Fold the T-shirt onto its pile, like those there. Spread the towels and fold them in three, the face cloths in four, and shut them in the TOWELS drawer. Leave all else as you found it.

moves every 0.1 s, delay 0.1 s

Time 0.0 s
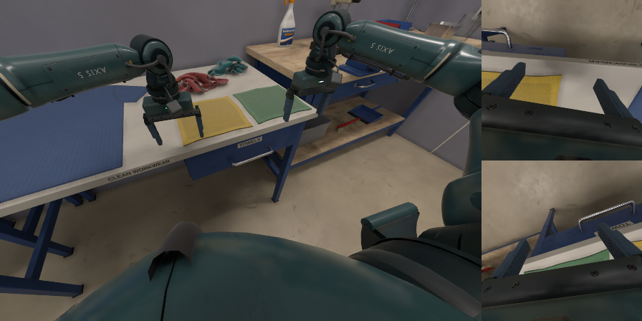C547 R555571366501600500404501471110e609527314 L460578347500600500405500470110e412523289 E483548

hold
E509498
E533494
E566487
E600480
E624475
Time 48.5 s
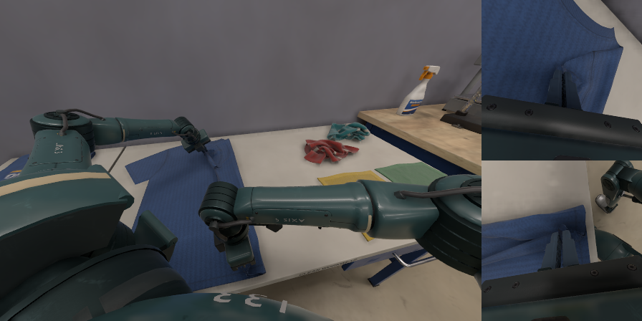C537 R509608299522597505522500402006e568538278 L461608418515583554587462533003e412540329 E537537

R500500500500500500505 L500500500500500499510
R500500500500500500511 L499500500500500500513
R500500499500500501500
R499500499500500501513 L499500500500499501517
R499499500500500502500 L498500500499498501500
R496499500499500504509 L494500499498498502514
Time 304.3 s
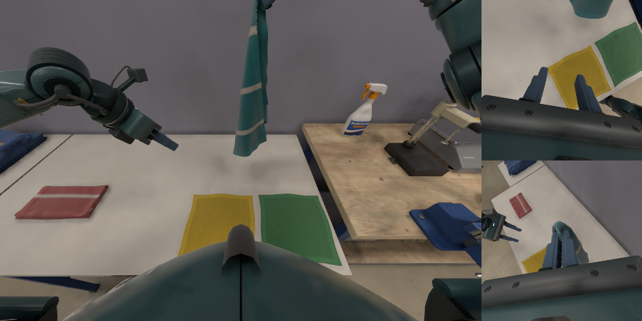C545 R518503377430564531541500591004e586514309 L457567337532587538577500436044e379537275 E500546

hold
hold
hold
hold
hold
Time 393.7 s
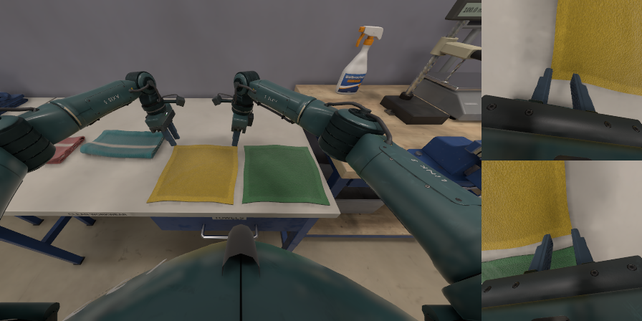C545 R500598375483598500502500600031e556546316 L442598375518598499498500400030e408543305 E500546

R499515501 L498514501
R499515501 L498514502
R499512500 L499512501
R499509500 L499508501
R500505500 L500504501
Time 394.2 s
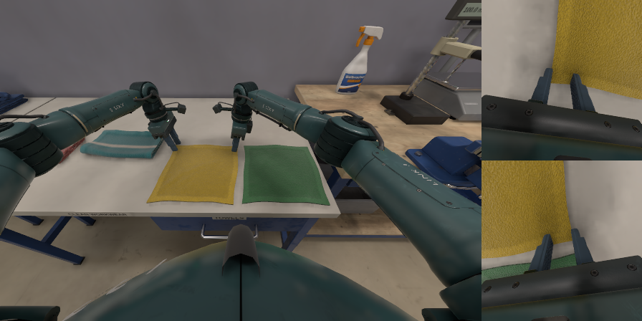C545 R500606375483598500503500600031e555549315 L441605376517598499498500400030e408546305 E500546

hold
R500500500500500500497
R500499500500500500496
hold
R500500500500500500503
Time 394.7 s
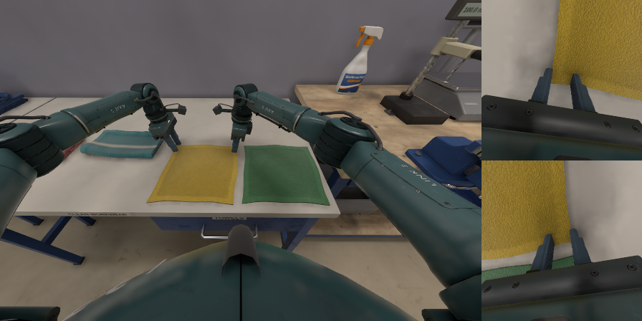C545 R500606375483598500503500600027e555550315 L441606376517598499498500400030e409547305 E500546

R500500500
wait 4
L500500499
hold
hold
hold
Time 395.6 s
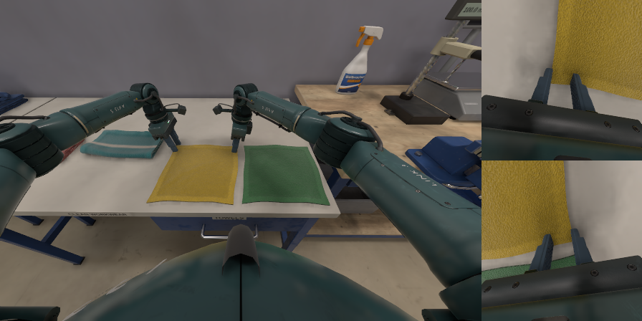C545 R500606375483598500503500600030e555550315 L441606376518598500498500400030e408547305 E500546

R500501500 L500501500
R500503500 L500503500
R500504500 L500504500
R500504500 L500505500
R500505500 L500505500
L500505500
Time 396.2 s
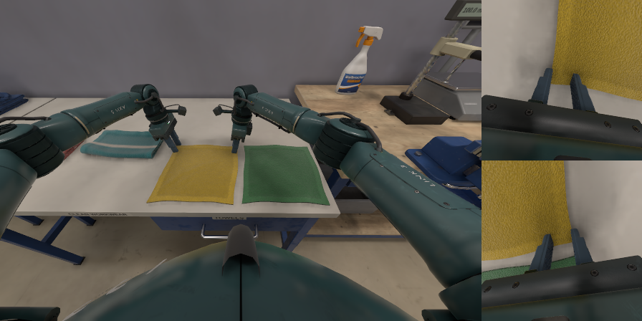C545 R500607375483598501503500600030e555550315 L441606376518598500498500400030e408547305 E500546

R500505500500500500500
hold
R500505500500500500494 L500506499500500500494
R500505499 L500505498
R500505498499500500490 L500505498500500500490
R500505497499500500490 L500506498
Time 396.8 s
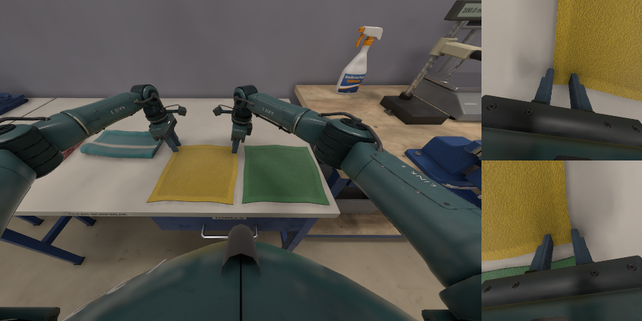C545 R500607375482598501503499600030e555550315 L441606376518598500498501400024e408547305 E500546

R500505497499500500490 L500505498499500500497
R501505498500500500494 L500505497
R501505498500500500490 L500506497499500500494
R501505498499500500490 L499505497
R501505498499500499497 L498505497499500501497
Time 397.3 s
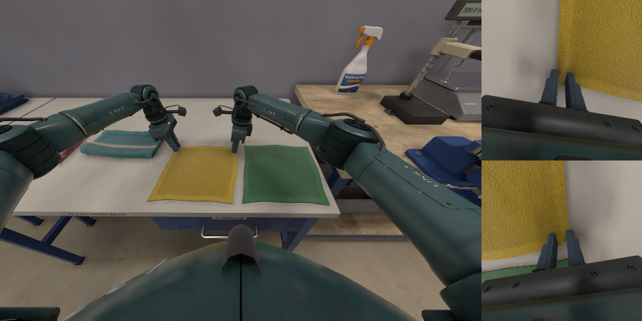C545 R499607374482598501502499600012e557551315 L441606375518598500497500400012e407547304 E500546

R501505498 L498506497
R501505498500501500497 L498506497500500500497
R501505498 L498505497
R501505498 L498505497
R501505497499500499500 L498506497
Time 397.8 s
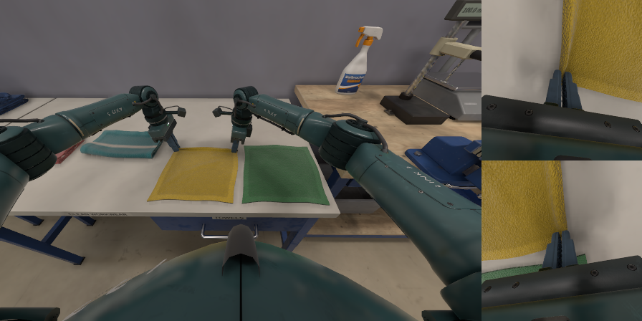C545 R499607373482598502503499600004e558551315 L441606374518598501497501400004e406547303 E500546

L498506497
L498505498499500501490
hold
R502506499 L498506499
hold
